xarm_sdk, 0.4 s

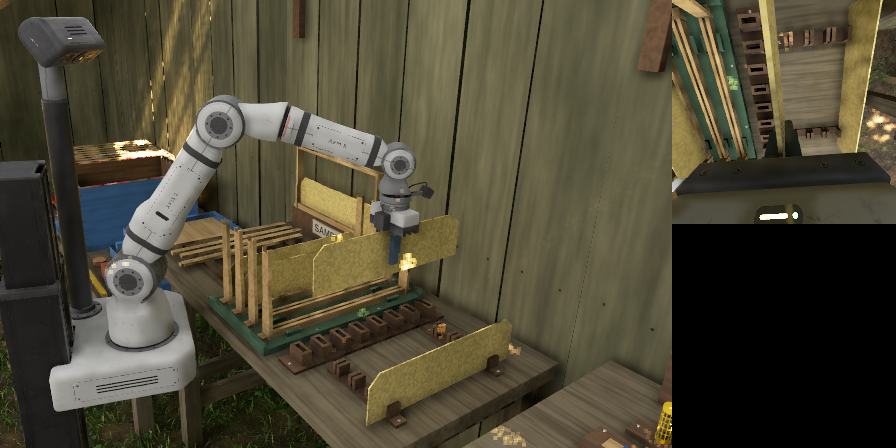R 599 -194 240, 0 0 -100, 28 -96 1, 2. Base. Camera 65 -1247 748, 33 88 -34, 94 -34 3
arm.set_servo_cartesian([599.4, -193.7, 239.9, 179.7, -0.2, 16.1])
arm.set_gripper_position(18)
base.move(0.0, 0.0, 0.0)

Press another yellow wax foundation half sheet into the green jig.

arm.set_servo_cartesian([575.9, -113.7, 302.4, 179.8, -0.2, 16.2])
arm.set_gripper_position(3)
